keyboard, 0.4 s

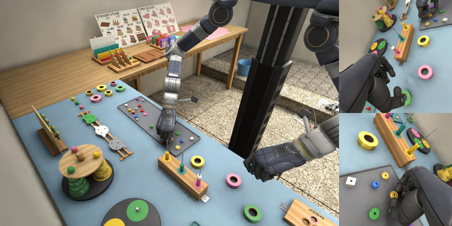R 5 632 615, 0 100 -3, -19 -3 -98, 5, tips 18 31 107, 18 60 108, 7 43 71, -10 40 63, -21 39 57. L 270 501 350, -2 100 1, 99 2 -10, 13, tips 17 -27 107, 18 -66 108, 6 -44 74, -10 -40 66, -22 -39 60. Base. Camera 1444, 0 62 79, 100 0 0

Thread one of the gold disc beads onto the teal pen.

R> d12 r54 s28 x5 thumb 0 1 0 middle 0 0 -3 ring 0 0 -3 little 0 0 -2
